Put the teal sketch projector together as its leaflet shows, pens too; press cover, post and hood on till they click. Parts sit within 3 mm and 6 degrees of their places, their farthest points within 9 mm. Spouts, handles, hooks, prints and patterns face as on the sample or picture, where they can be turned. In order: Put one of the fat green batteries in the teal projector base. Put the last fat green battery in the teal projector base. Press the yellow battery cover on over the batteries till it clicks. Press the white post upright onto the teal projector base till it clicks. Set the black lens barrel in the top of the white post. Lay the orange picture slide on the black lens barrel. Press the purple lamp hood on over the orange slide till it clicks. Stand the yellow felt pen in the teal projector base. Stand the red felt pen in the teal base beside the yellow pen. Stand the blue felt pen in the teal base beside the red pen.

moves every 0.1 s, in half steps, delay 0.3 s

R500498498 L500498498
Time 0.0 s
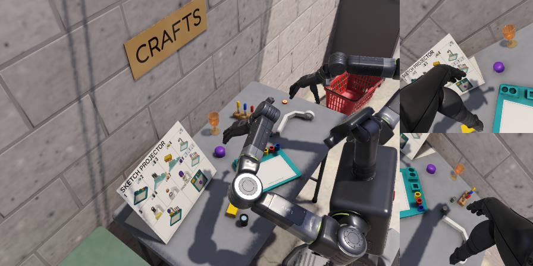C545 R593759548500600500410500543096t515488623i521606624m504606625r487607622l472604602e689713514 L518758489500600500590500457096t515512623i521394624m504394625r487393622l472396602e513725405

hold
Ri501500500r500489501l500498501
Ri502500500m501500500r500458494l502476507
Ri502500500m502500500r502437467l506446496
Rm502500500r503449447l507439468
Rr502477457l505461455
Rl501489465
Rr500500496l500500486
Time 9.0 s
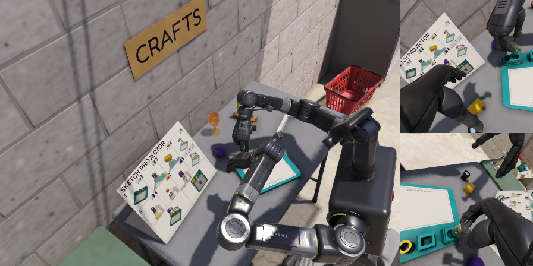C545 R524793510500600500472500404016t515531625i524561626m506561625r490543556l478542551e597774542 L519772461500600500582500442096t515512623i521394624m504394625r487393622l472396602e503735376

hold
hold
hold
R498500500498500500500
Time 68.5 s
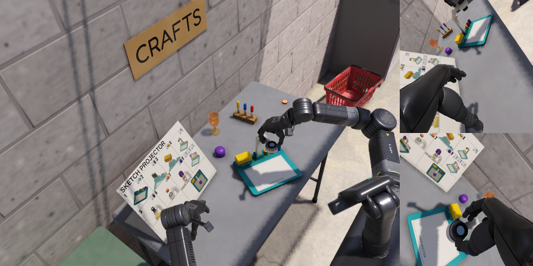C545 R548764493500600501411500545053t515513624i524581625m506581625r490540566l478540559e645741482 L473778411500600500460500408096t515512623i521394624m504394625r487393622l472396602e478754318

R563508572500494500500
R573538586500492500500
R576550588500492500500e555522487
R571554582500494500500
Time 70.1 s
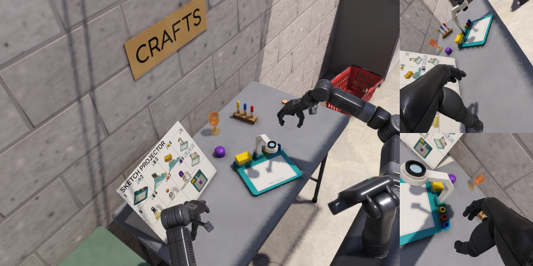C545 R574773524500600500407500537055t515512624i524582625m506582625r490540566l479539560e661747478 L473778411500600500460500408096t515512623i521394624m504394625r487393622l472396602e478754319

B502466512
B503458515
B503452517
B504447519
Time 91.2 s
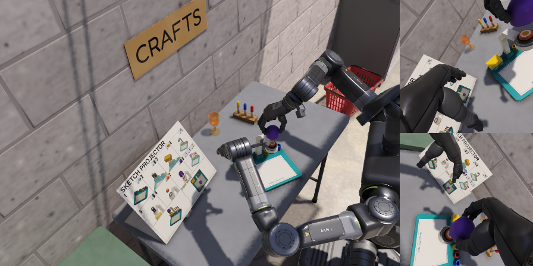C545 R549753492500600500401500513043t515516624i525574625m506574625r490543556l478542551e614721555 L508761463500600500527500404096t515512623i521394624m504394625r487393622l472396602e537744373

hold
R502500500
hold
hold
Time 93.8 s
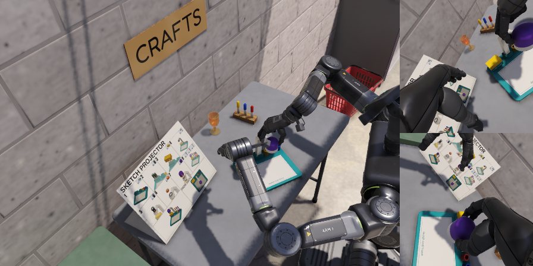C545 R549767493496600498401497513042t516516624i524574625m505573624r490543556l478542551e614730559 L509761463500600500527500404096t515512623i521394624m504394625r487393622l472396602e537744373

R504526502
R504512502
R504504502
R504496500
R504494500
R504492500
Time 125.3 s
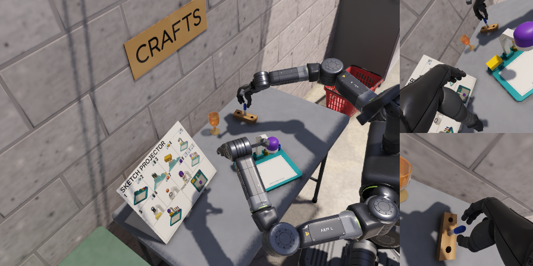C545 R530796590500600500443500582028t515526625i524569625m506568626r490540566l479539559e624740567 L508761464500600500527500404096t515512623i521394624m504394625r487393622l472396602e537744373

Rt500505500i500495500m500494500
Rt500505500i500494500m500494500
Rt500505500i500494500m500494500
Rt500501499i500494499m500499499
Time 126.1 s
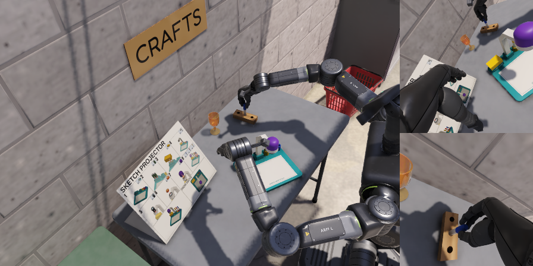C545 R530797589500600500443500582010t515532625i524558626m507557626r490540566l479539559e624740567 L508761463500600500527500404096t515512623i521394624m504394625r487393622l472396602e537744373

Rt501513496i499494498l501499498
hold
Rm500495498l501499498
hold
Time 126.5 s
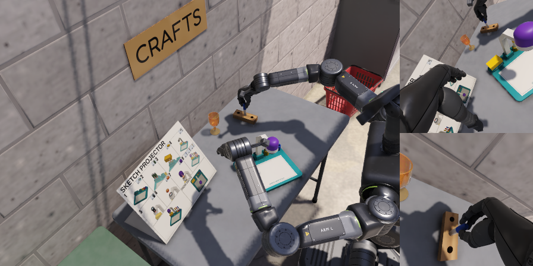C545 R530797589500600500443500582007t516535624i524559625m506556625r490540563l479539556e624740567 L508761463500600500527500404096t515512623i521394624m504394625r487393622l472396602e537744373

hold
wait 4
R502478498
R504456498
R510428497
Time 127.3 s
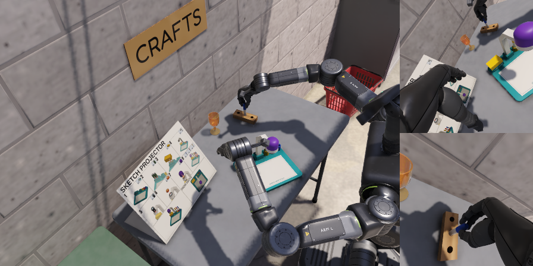C545 R530797589500600500443500582007t515536624i524559625m506556625r491540563l480538555e624740567 L508761463500600500527500404096t515512623i521394624m504394625r487393622l472396602e537744373

R522414493e520460501
R551416487
R583426481
R607448475500502500500
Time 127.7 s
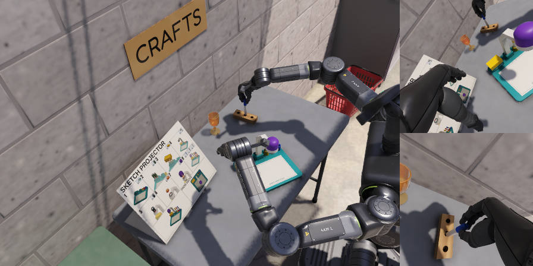C545 R532785589500600500443500582007t515536624i524559625m506556626r491540563l480538555e626736567 L508761463500600500527500404096t515512623i521394624m504394625r487393622l472396602e537744373

R615464473
R618476467e606504524
R616478459e601504516
R607478441
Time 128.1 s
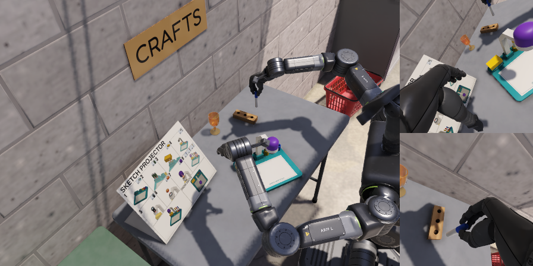C545 R550774585499600501444499583007t515536624i524559625m506556626r491540563l480538555e644732573 L508760463500600500527500404096t515512623i521394624m504394625r487393622l472396602e537744373

R592478424
R560476402
R531476386
R496478378e445460487
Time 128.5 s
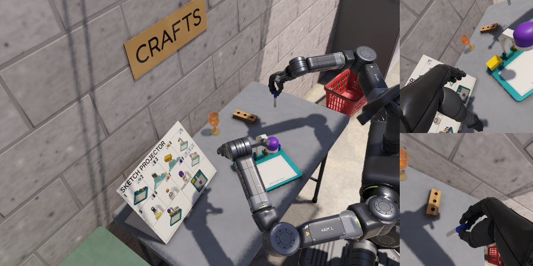C545 R571770575499600501444499583007t515536624i524559625m506556626r491540563l480538555e661733575 L508761464500600500527500404096t515512623i521394624m504394625r487393622l472396602e537744373

R475480379498502498500e418446477
R463488380e406446472
R461500384e404454466
R466524398
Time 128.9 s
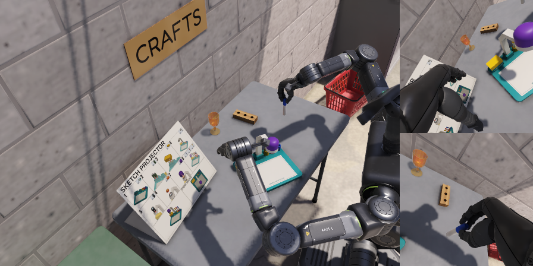C545 R572766552500600500444499583007t516536624i524559625m506556626r491540563l480538555e654727573 L508760464500600500527500404096t515512623i521394624m504394625r487393622l472396602e537744373

R473550414
R480568441
R488574467
R497562486
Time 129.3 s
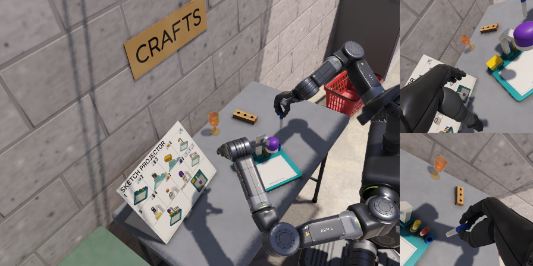C545 R565770532500600500444500583007t516536624i524559625m506556626r491540563l480538555e636721567 L508761463500600500527500404096t515512623i521394624m504394625r487393622l472396602e537744373

R502544494
R502522500
R502510500
hold
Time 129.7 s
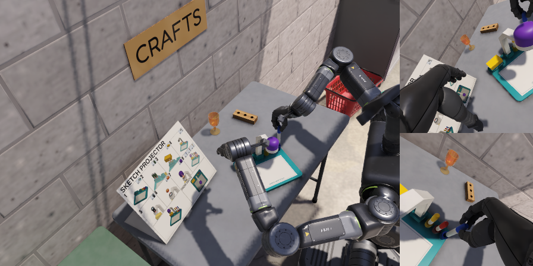C545 R563783527500600500444500583007t516536624i524559625m506556626r491540563l480538555e629726566 L508761463500600500527500404096t515512623i521394624m504394625r487393622l472396602e537744373

hold
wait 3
R502498500
hold
hold
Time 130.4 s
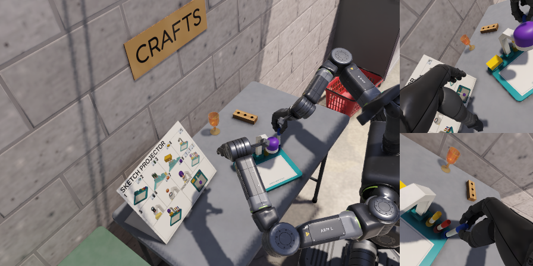C545 R563785527500600500444500583007t516536624i524559625m506556626r491540563l480538555e629726566 L508761463500600500527500404096t515512623i521394624m504394625r487393622l472396602e537744373

R504500500502500502500
R506502500504500504500
R506504500504500506500
R506506500504500506500e500496498
R504508500
R502510498502500502500
R502514500
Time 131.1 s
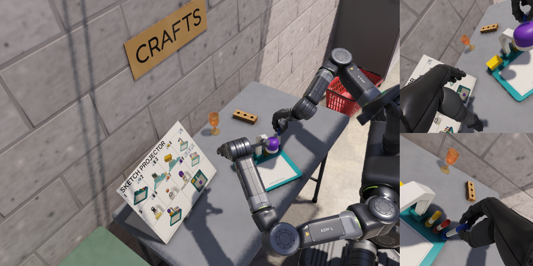C545 R564785527497600502444497583007t516536624i524559625m506556626r491540563l480538555e629727566 L508761463500600500527500404096t515512623i521394624m504394625r487393622l472396602e537744373

R502518500
R502520500
R502522498
R502524500
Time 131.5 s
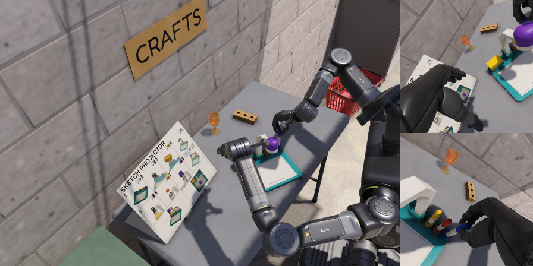C545 R564788528496600503445495583007t516536624i524559625m506556626r491540563l480538555e628727566 L508761463500600500527500404096t515512623i521394624m504394625r487393622l472396602e537744373

R502520500
R504512500
hold
hold
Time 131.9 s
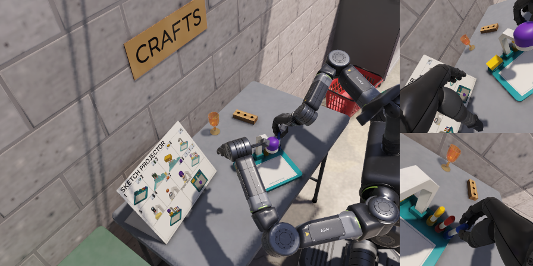C545 R564793528496600503445495583007t516536624i524559625m506556626r491540563l480538555e627730566 L508761463500600500527500404096t515512623i521394624m504394625r487393622l472396602e537744373

hold
R500498500t500506498i499497499m500497499
Rt499500500i500499500m500499500
Rt500499500i500501500m500501500
Rt500499500i500502500m500502500
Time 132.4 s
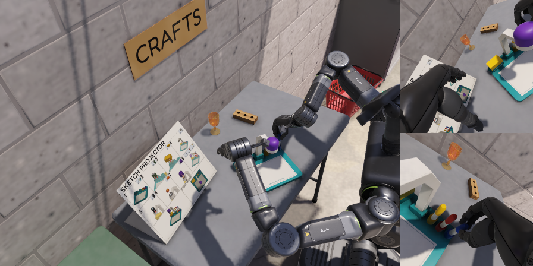C545 R564794528496600503445495583007t516536624i524559625m506556626r491540563l480538555e627730567 L508761463500600500527500404096t515512623i521394624m504394625r487393622l472396602e537744373

Rt500498500i500503500m500503500
Rt500498500i500503500m500503500
Rt500493500i500506500m500509500r500500501l500500501
Rt500495500i500504500r500500502l500501503
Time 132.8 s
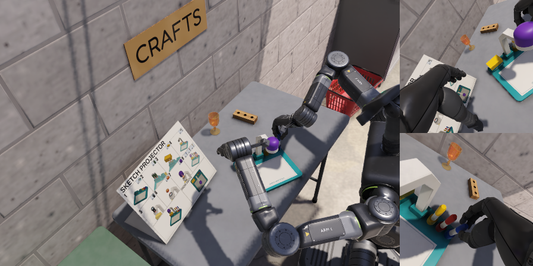C545 R564794528496600503445495583011t515533625i524561626m506558626r491540563l480538555e627730567 L508761463500600500527500404096t515512623i521394624m504394625r487393622l472396602e537744373

Rt500496500
Rl500501503
Rr500500501
hold
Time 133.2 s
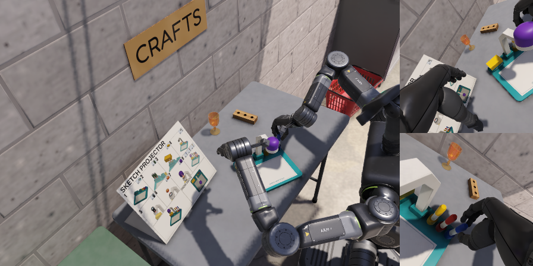C545 R564794528496600503445495583024t515528625i524566626m506566626r491540565l479538557e627730567 L508761463500600500527500404096t515512623i521394624m504394625r487393622l472396602e537744373

Rl500500501
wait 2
R502480498t500495500i499505500m500504500
R502460498t500490500i499511500m500510500
R502434500t500485500i500515500m500515500e514468495
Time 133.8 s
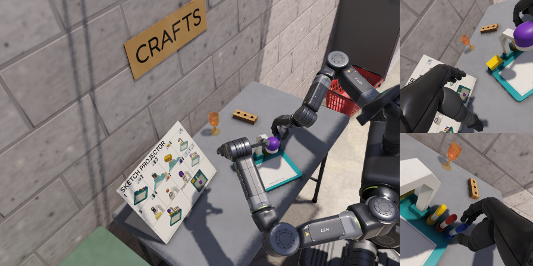C545 R564794528496600503445495583025t515527625i524566626m506567626r491540566l479539560e627730567 L508761463500600500527500404096t515512623i521394624m504394625r487393622l472396602e537744373

R502418500t500483500i500517500m500517500e518458493
R500410498t500482500i500517500m500517500
R500416498t500487500i500513500m500512500
R502436498m500507499
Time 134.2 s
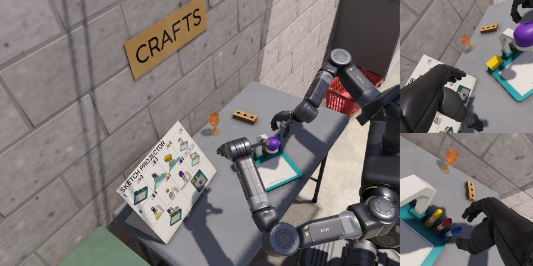C545 R564783528496600503445495583055t515513625i524582626m506582626r491540566l479539560e630725566 L508760463500600500527500404096t515512623i521394624m504394625r487393622l472396602e537744373

R500452498
R502476498
R502490500
R502498500
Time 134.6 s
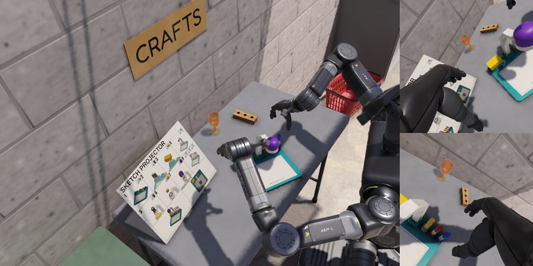C545 R564770527496600503445495583080t515500625i524595626m506594625r491540566l479539560e632720565 L508761463500600500527500404096t515512623i521394624m504394625r487393622l472396602e537744373

hold
hold
hold
hold
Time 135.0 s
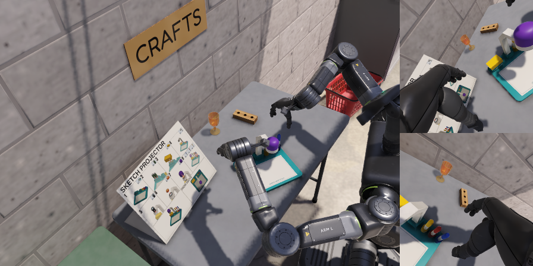C545 R564769527496600503445495583080t515499625i524595626m506595625r491540566l479539560e632719564 L508761463500600500527500404096t515512623i521394624m504394625r487393622l472396602e537744373

hold
hold
hold
hold
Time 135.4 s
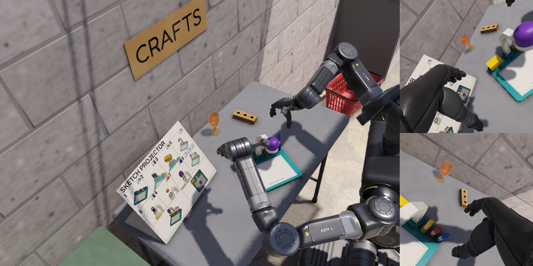C545 R564769527496600503445495583080t515499625i524595626m506595625r491540566l479539560e632719564 L508761463500600500527500404096t515512623i521394624m504394625r487393622l472396602e537744373

hold
hold
hold
hold
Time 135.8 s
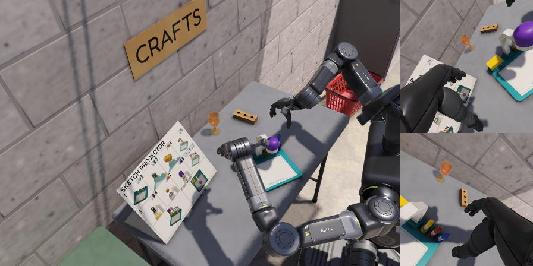C545 R564769527496600503445495583080t515499625i524595626m506595625r491540566l479539560e632719564 L508761463500600500527500404096t515512623i521394624m504394625r487393622l472396602e537744373

done
